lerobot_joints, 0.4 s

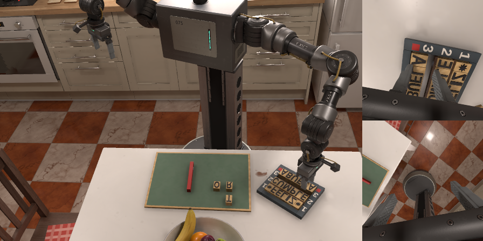R joints 156 42 -125 130 -72 44 -170, 370 -300 1192, 0 0 -100, -34 -94 0, 110. L joints 91 74 -121 89 -61 1 -2, 402 600 808, 0 0 -100, 96 -29 0, 41. Torso joints 735. Camera 1389 721 1999, -62 -42 -66, -48 87 -10
{"right_j1.pos": 156.4, "right_j2.pos": 41.9, "right_j3.pos": -125.3, "right_j4.pos": 129.6, "right_j5.pos": -71.6, "right_j6.pos": 44.2, "right_j7.pos": -170.3, "right_grip.pos": 100, "left_j1.pos": 91.4, "left_j2.pos": 74.3, "left_j3.pos": -120.8, "left_j4.pos": 88.9, "left_j5.pos": -60.6, "left_j6.pos": 0.7, "left_j7.pos": -2.3, "left_grip.pos": 37, "t1.pos": 735.4}

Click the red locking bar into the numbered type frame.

{"right_j1.pos": 156.5, "right_j2.pos": 41.9, "right_j3.pos": -125.3, "right_j4.pos": 129.3, "right_j5.pos": -71.7, "right_j6.pos": 44.4, "right_j7.pos": -170.5, "right_grip.pos": 100, "left_j1.pos": 92.2, "left_j2.pos": 66.1, "left_j3.pos": -119.2, "left_j4.pos": 97.2, "left_j5.pos": -63.3, "left_j6.pos": -2.3, "left_j7.pos": 3.3, "left_grip.pos": 37, "t1.pos": 733.9}
